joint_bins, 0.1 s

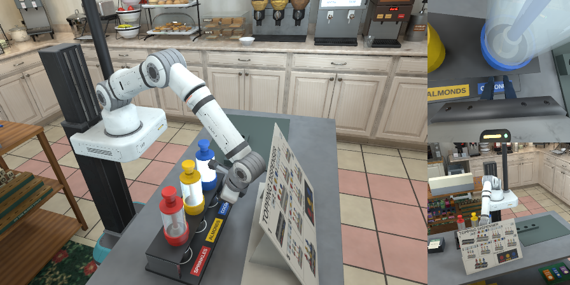R joints 23 61 72 3 79 154, 572 -199 48, -46 25 -85, 3 96 27, 20. Torso joints 546. Base. Camera 799 -819 690, -31 78 -54, 94 33 -6

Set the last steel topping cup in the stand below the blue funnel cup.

128 123 133 129 119 126 46 128 128 128 128
